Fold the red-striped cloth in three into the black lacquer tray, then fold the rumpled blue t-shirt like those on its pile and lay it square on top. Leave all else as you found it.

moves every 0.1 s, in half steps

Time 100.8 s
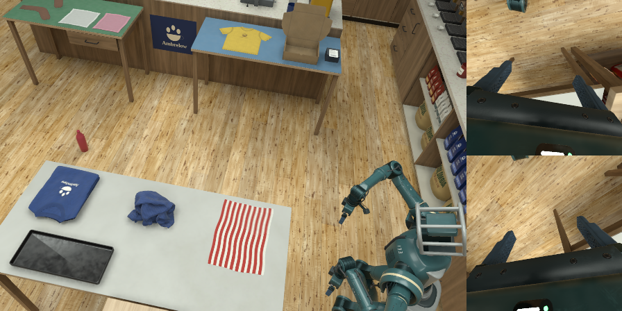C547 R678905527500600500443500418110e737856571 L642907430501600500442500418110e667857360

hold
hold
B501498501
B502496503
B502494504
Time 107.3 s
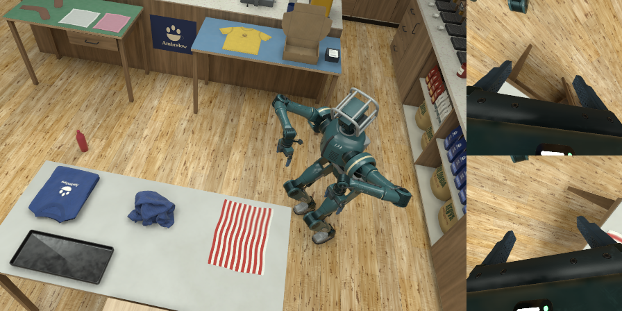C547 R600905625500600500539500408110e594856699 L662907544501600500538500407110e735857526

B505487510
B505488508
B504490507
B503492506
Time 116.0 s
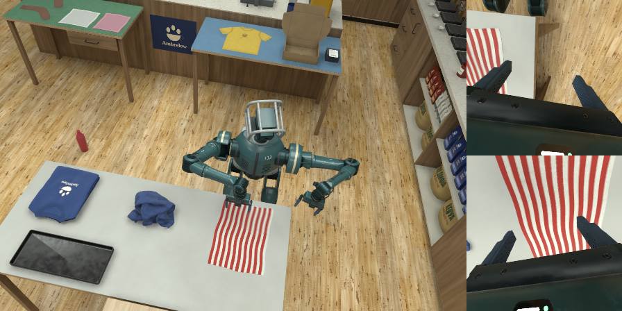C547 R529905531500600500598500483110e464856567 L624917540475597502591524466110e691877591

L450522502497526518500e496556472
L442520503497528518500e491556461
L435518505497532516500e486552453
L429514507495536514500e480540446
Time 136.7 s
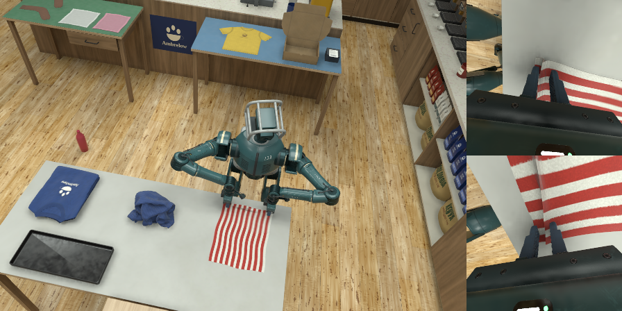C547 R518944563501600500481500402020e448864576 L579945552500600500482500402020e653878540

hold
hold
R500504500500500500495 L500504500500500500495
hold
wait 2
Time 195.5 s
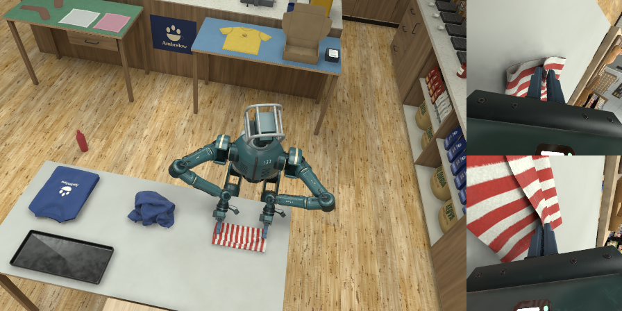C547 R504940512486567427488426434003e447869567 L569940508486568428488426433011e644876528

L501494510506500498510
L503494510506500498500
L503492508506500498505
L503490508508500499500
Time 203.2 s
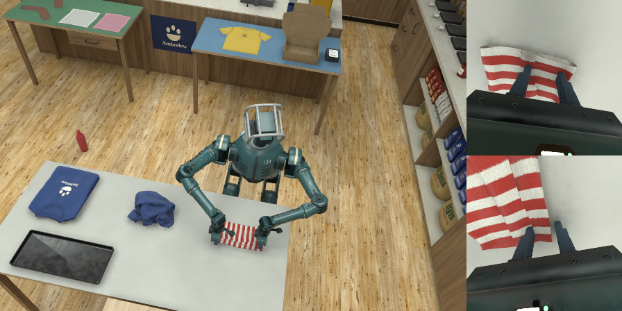C547 R503944504500600501482501402037e457869558 L564945501500600500482500402045e634876525

R499506508500500500506 L502506506500500500505
R501506508
R501506508500500500506 L502506504500500500504
R501506510
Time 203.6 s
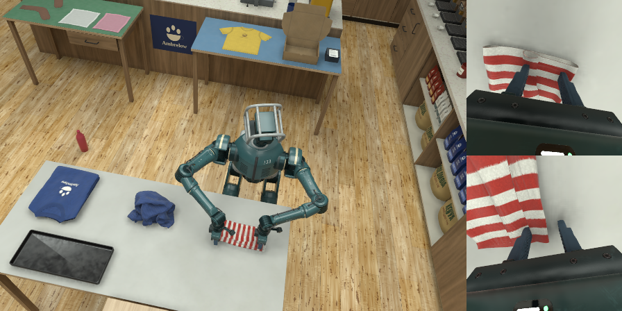C547 R503944505500600500481500402048e456869559 L564945502500600500482500402053e634876525

R501506508500500500506 L502506504500500500504
R499506508 L502506506
R499506508500500500506 L502506504500500500505
R501506508 L502506504
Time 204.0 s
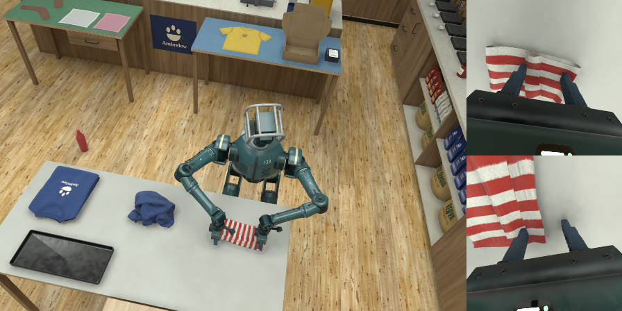C547 R504944506500600500481500402060e455868560 L564945503500600500482500402060e634876525

R501506508500500500506 L502506504500500500504
R499506508 L502506504
R499506508500500500505 L502506504502500500504
R499506508 L502506504
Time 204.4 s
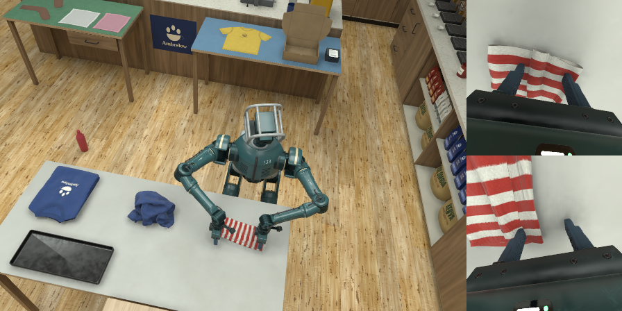C547 R504944508501600501481501402070e454868560 L564945503500600500481500402068e635876525

R499506508500498502506 L502504504500500500503
R499506508 L502504506
R501506508500500500506 L504506504502500500504
R499506508 L504504504e500496500
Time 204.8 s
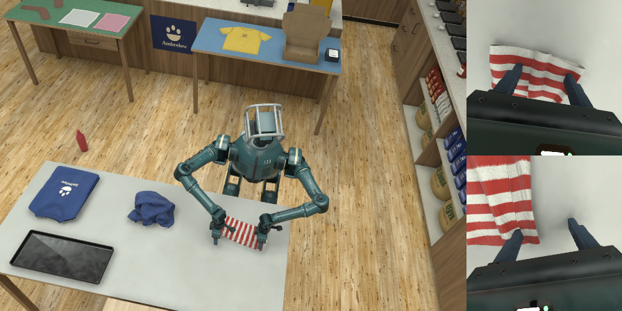C547 R504944509500600501481501402081e454868561 L564945504500600500481500402075e635876525

R499506508498500500506 L504504504502498500504
R499506508
R499508508500498502506 L504506504500500498504
R499508508
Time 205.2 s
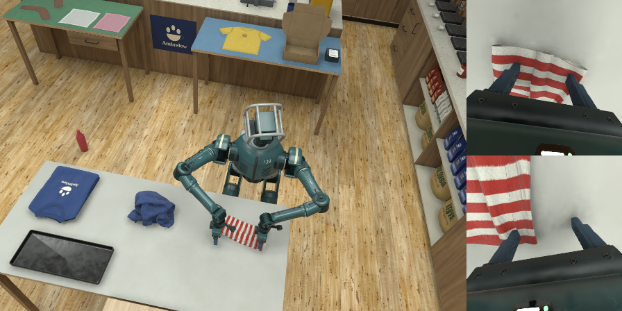C547 R504944510500600500481500402093e453867561 L564945505500600499481499402083e636875525

R499508510500500500506 L502504504502498498503
R499508510500500500500 L504504506
R499506510500498502506 L504504506502500500504
R499506508 L504504504
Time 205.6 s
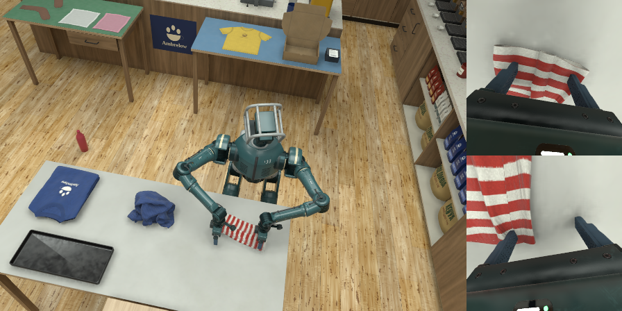C547 R505944512500600501482501402104e453867562 L564945506499600500481500402089e636875525

R499506508498500500506 L504504502500498498504
R497506508 L504504504500498498500
R497508508
hold
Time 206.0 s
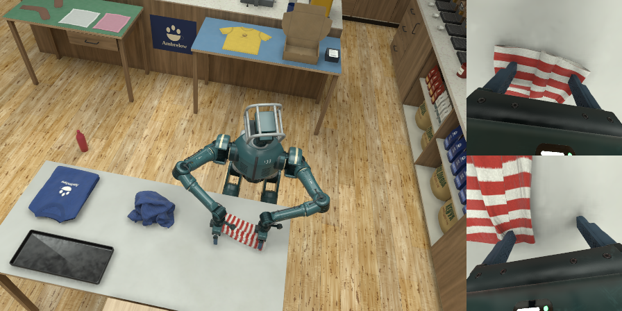C547 R505944513501600500481500402109e452867562 L564945507500600499481499402093e636875525

hold
hold
R500502502 L502498500502500500495
R500494502500498502494 L502490502502500500490
R500484502 L502480500
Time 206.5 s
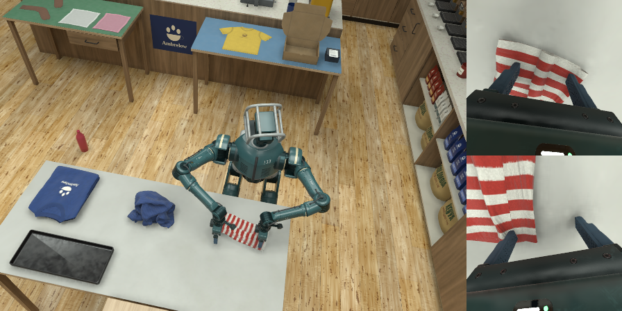C547 R505943513500600501482501402103e452867562 L565944507500600500481500402083e637875526

R500476500498500500496 L500472500500498500497
R500478500 L500472500
R500482500500500500489 L500476500500500500492
R500488502500500498500 L496484502
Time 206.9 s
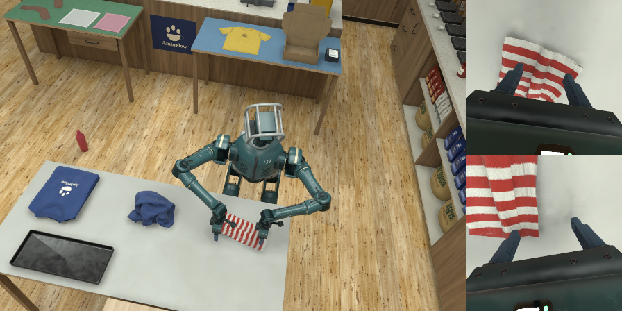C547 R505939514500600500481500402092e452865563 L565939507500600500482500402072e637872526

R502494506498500496488 L490492503502502504492
R503498512497502492500 L481494507501502508500
R503496516497502488489 L475494508501502510491
R505496518497504486500 L467496509503504512500e496498500
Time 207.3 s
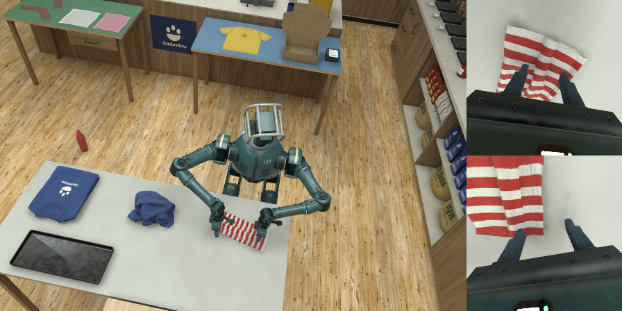C547 R505938516506600498481500402071e448865567 L561937508495600501481500402055e637872526

R506498521497504484489e474506528 L463496511505504514492e492502497
R506498523495504482500e469508532 L459496513503504516500
R506496525496504480489e467508536 L455496515503504518491
R506498523496504480500 L455496513505504518500
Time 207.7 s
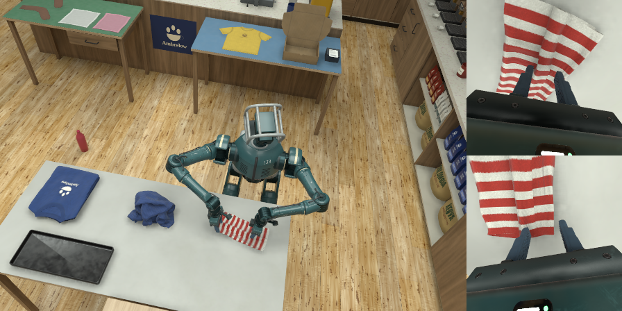C547 R507937521521598494477499403050e442867573 L551936511481598504477500403038e635874525

R504498520495504482489 L455496513505504518492
R505498518497502484500 L457498513503504516500
R505500514497502484494 L459498511503502514496
R505500510497504486500 L461500509503502512500
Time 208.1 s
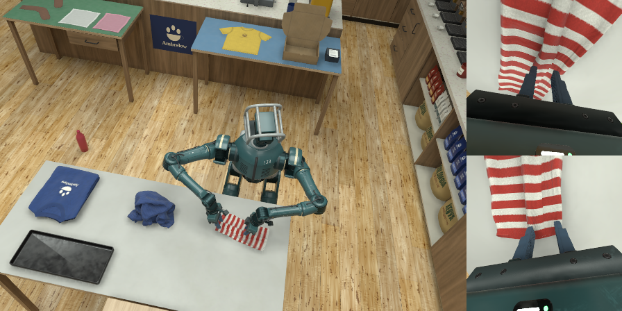C547 R508937525533594491474500403036e436870580 L541935514470595508475500403027e632877524

R503500508497504488495 L459500509503502512496
R504500504497502488500 L457502509503504514500
R506502504497502488495 L455502511505504514496
R506502506497504490500 L453502510505502512500e474512494
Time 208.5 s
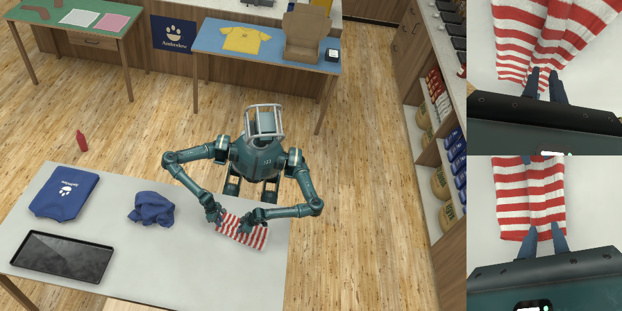C547 R509937526541590488472500404026e433873584 L532936516461591512473500404019e628881523

R504502506497504490495 L453504512503502512497e474510496
R504502506497502488500 L453504510503502514500e476512496
R504504504497502488495 L453506510505504512496
R504500502495502490500 L453500510503504512500
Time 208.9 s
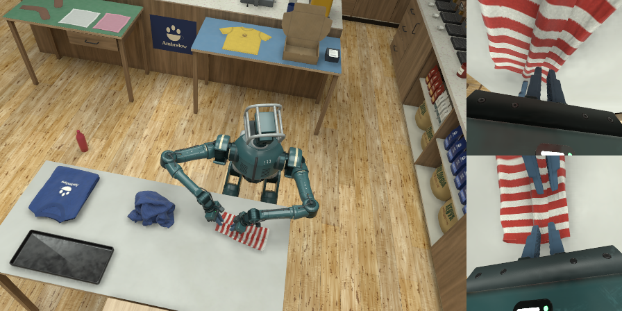C547 R510937527549586484470500405016e431876588 L521937518453587515470501405012e623883522

R504504504497502492495 L457506511503502512497
R502502504497502492500 L459504509503502512500
R502502504499502492497 L463504507501502510500
R504502502499502492500 L469504508501502508500
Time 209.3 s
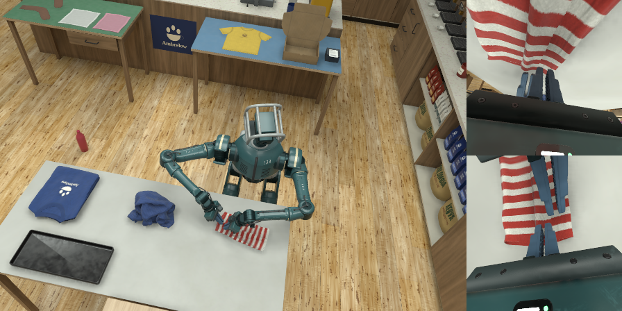C547 R510938528554582482469500405005e429878591 L513937520446583517469500405007e617887522

R502502500498502494495 L476502504502500506493
R502502500 L482500503502500504500
L490500503
L496502502
